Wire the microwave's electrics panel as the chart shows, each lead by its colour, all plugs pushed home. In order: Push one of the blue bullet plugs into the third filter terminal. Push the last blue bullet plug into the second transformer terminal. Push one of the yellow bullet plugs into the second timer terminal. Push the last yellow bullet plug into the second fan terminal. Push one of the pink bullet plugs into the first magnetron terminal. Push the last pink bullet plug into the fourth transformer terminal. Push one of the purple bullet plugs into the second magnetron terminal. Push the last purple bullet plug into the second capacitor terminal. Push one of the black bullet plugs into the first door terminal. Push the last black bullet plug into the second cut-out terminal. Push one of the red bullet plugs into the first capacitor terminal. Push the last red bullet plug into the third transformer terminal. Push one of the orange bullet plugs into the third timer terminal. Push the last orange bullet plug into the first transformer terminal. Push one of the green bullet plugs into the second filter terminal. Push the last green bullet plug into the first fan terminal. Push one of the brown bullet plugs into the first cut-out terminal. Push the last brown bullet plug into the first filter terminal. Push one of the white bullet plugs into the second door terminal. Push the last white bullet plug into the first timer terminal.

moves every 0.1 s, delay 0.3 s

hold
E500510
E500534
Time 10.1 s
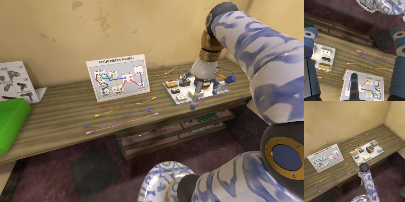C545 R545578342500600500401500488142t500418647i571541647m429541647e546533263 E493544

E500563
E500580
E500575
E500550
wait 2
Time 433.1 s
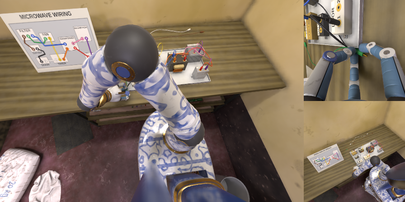C566 R460646335536570562465572440006t500495646i518509646m493505646e490540292 E493566

R467501506500490501500t500507496i494497497m510493494
R467501507500490500500t500508496i493497497m511493493
R468500507501490500500
R472500506501492501500
R478501504501493501500
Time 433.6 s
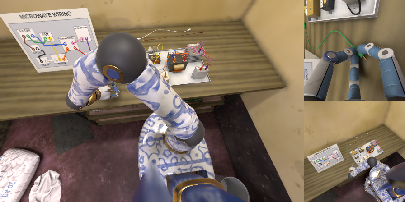C566 R444646339527570566474571435003t500496646i513507644m493505646e484545294 E493566

R488501503
R495500501
hold
Rt500506496i495500498m510493494
Rt500505497i497501499m508494495
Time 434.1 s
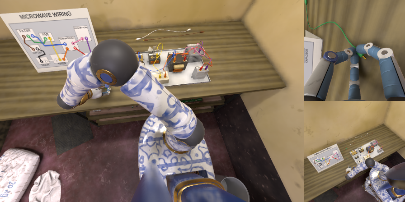C566 R431646341519569569482572433002t500496646i513505644m493505646e480549295 E493566

hold
hold
Rt500503499i498500500m505497498
Rt500501500i499500500m501500500
Rt500499500i501500500m499500500
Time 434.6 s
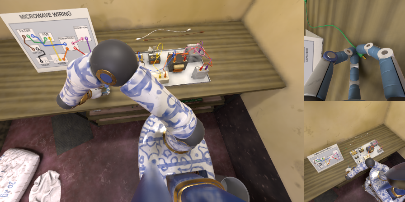C566 R430646342519569570482572433002t500496646i513506644m493505646e480549295 E493566

Rt500498500i501501500m499501500
Rt500498499i502502500m498501499
Rt500498499i502502500m498501499
Rt500489500i509507501m493504500
Rt500483501i516512502m489506500
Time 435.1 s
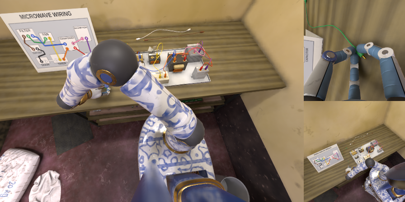C566 R430646341518570569482572433006t500494647i515506644m491506647e480549295 E493566

hold
Rm492505500
Ri508509503m494504501
Ri508509503m495504501
Ri509510503m495504502
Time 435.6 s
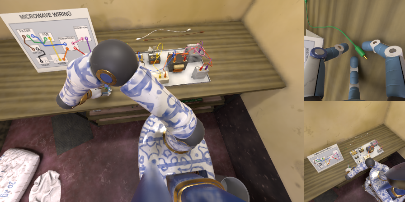C566 R430646342518569570482572433031t500477647i525512644m482510646e480549295 E493566

Ri509511503
R501498500499500500500i509512504
R501492500498500500500i509512504
R501487500496500501500i509512503m498502501
R501484501493500502500m502499500
R501482502489500503500i498498500
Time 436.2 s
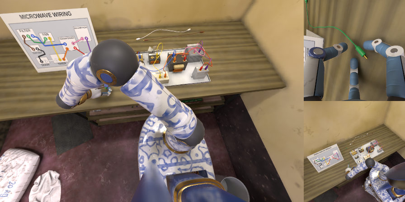C566 R430645342518570569482572433038t500476647i528514646m478512646e480549295 E493566

R500480501486500504500i493492499
R500479501485500504500i491491498m502499499
R500480501486500504500i492493499
R500485501489500503500i494495499
R500492501494500502500i495497499
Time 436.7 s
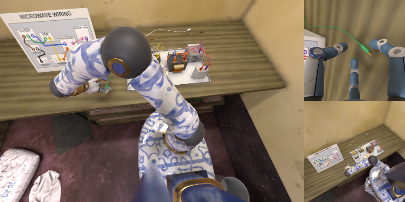C566 R431637341516580558480560423043t500476647i533521648m478513647e488543296 E493566

Ri495497500
Ri497498500
Ri498499500
R501500500500502501500t500502499i498499499
R501500501500507503500t500505498i494497497m505497498
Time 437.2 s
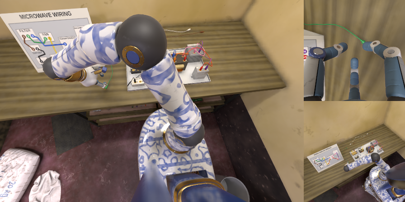C566 R430631341512589545478546414034t500476647i523513647m479512646e495540299 E493566

R500500501500513506500t500501500i499499500m500499500
R500500501499519510500t500503499i496498499m504498499
R500501501499524512500t500498501i502501501m499500501
R501501502499527513500
R501501502499529514500i502501501
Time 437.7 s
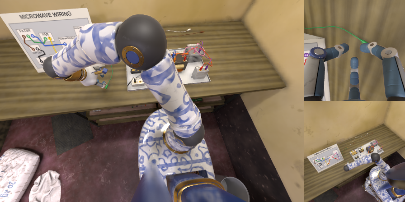C566 R431631342512589543467545417026t500479646i518510645m481511645e495540299 E493566

R501500502499530513500
R501501502499530512500
R500502502499530512500
R501501502499530512500
R501500502499530512500
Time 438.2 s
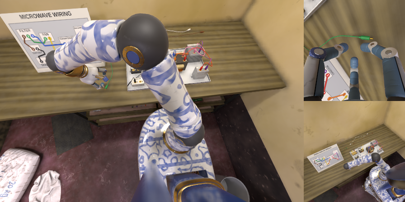C566 R431632342510593536423530444029t500477646i520511646m481511646e495540299 E493566

R500501502498530511500
R500501502498530510500
R501501502498531509500
R501501502498531509500
R501501502498531509500
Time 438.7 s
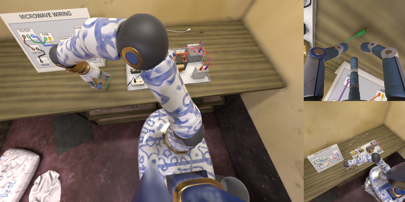C566 R431632343507595529401509494029t500477646i520511646m481511646e495540298 E493566

R501501502498531509500
R501501502497531508500
R501501502497531507500
R500501502497532507500
R500500502497532506500
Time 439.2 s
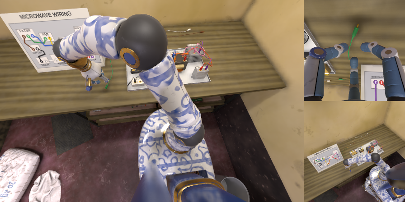C566 R431633344506597522413494549029t500477646i520511646m481511646e495540298 E493566

R501501502497532506500
R501501502497531505500
R501501501497532505500
R501501502497532504500
R501502502497531504500
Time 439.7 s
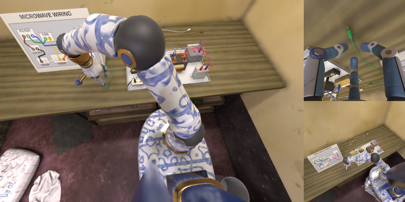C566 R431634345504599514455490589029t500477646i520511646m481511646e494541299 E493566

R500502502497528503500
R500505501497524502500
R500510501498515501500
R501511501499508501500
R501507500
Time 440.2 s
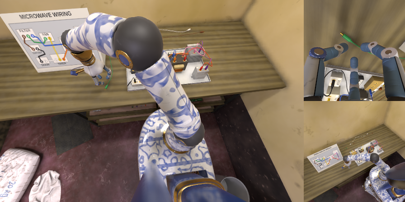C566 R432635346502600506511494599029t500477646i520511646m481511646e493542299 E493566

hold
hold
hold
Rt500485500i497498500m503499500
hold
